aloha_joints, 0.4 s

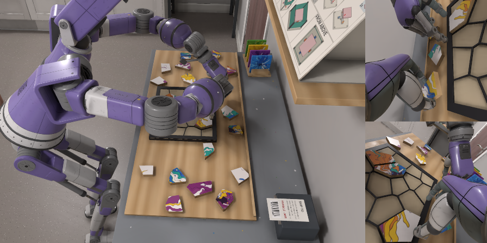R joints 128 41 -108 85 124 -49 -48, 564 -100 67, -1 0 -100, 22 98 0, 46, tips 15 5 125, 15 88 125, 6 43 73, -10 40 66. L joints 110 31 -82 88 62 -51 -13, 644 37 69, 40 17 -90, -40 92 0, 23, tips 15 -19 124, 15 -70 125, 6 -45 63, -10 -43 55. Torso joints 361. Base. Camera 247 -1088 986, 14 71 -69, 98 -20 0
[1.914, 0.542, -1.437, 1.543, 1.087, -0.885, -0.221, 0.24, 0.015, -0.019, 0.124, 0.015, -0.070, 0.125, 0.006, -0.045, 0.063, -0.010, -0.043, 0.055, 2.233, 0.715, -1.885, 1.487, 2.165, -0.849, -0.837, 0.48, 0.015, 0.005, 0.125, 0.015, 0.088, 0.125, 0.006, 0.043, 0.073, -0.010, 0.040, 0.066, 0.361, 0.000, 0.000, 0.000]

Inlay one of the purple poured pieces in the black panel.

[1.883, 0.341, -1.455, 1.709, 0.612, -1.431, 0.654, 0.08, 0.016, -0.031, 0.122, 0.016, -0.058, 0.122, 0.006, -0.045, 0.063, -0.010, -0.043, 0.055, 2.128, 0.645, -1.804, 1.019, 2.278, -1.023, -1.110, 0.48, 0.015, 0.006, 0.125, 0.015, 0.089, 0.125, 0.006, 0.044, 0.074, -0.010, 0.040, 0.066, 0.362, 0.000, 0.000, 0.000]
